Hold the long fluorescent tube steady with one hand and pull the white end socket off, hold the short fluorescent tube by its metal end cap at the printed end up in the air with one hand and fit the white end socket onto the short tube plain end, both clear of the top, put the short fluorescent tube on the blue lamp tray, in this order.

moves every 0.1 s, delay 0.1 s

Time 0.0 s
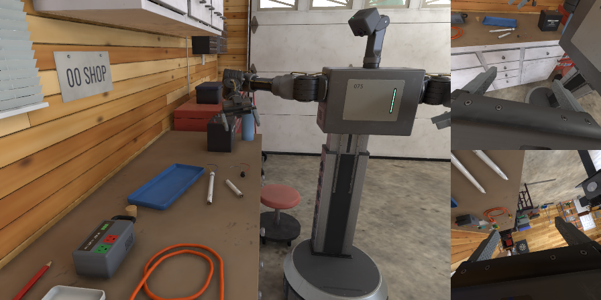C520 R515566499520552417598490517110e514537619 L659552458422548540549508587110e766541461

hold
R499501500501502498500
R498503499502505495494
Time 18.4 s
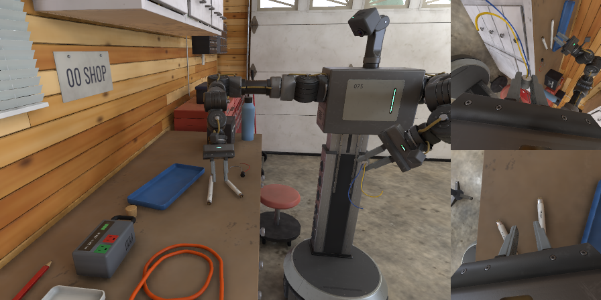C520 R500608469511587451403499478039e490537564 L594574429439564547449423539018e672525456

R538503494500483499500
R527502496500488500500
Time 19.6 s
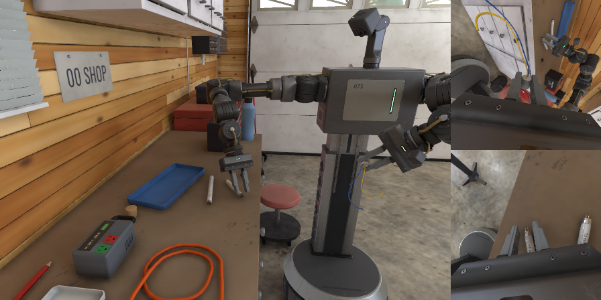C520 R514618464520587455409500459027e490542554 L594574428439564547449423539018e672525456

R500509501
hold
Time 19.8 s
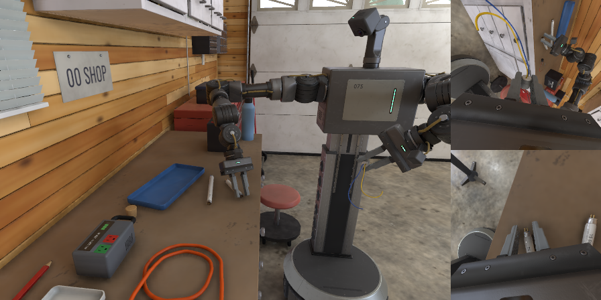C520 R514620464520587454409500459027e490542554 L594574429439564547449423539018e672525456

hold
R501500500
R501500500500500500473
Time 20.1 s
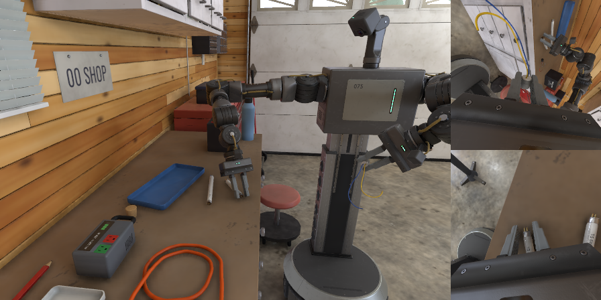C520 R514620464520587454409500460027e490542554 L594574429439564547449423539018e672525456

hold
hold
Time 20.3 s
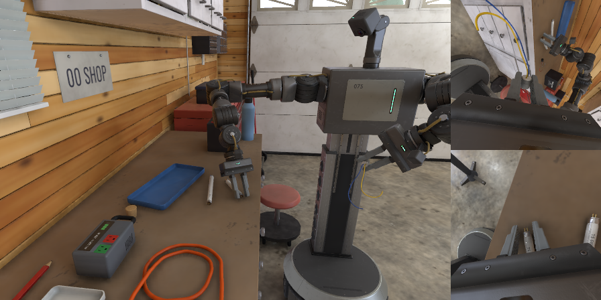C520 R514620464520587454409500460019e490542554 L594574429439564547449423539018e672525456

hold
hold
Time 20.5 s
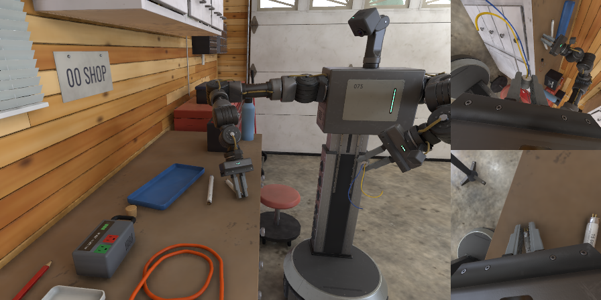C520 R514620464520587454409500460014e490542554 L594574429439564547449423539018e672525456

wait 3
R500491500
R500482500
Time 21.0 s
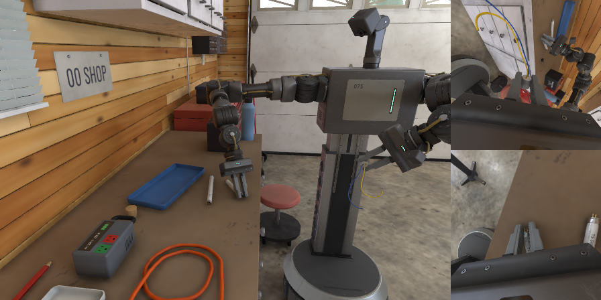C520 R514619464520587454409500460014e490542554 L594574429439564547449423539018e672525456

R500467500
R502456500
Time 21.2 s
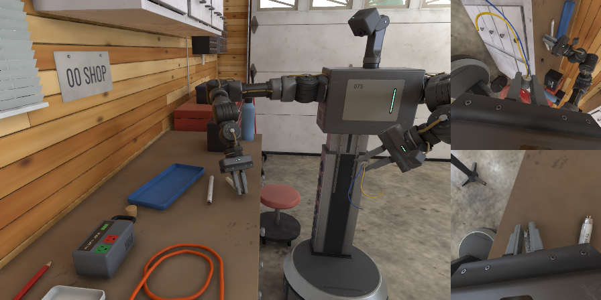C520 R514613464520586454409500460014e490541555 L594574429439564547449423539018e672525456

R509449500
R519450500499497500500
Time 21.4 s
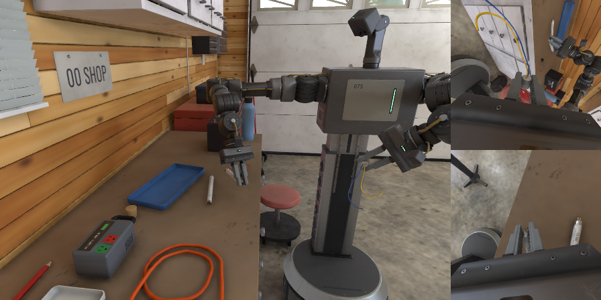C520 R515603464520586454409500460014e490539556 L594574429439564547449423539018e672525456

R531459499497487501500
R541470499494475501500
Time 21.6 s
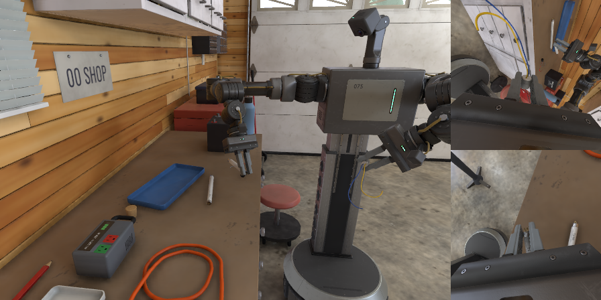C520 R520594464523586454411498454014e490538555 L594574429439564547449423539018e672525456

R551480499492469501500e500498491
R557485499491468500500e500498487
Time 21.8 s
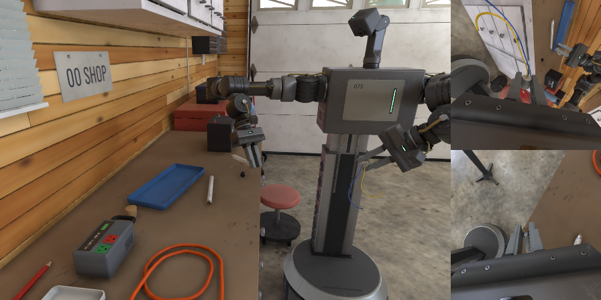C520 R530590464532583455423495436014e490538553 L594574429439564547449423539018e672525456

R561488500492468500500e500499479
R562489501492469501500e502499474
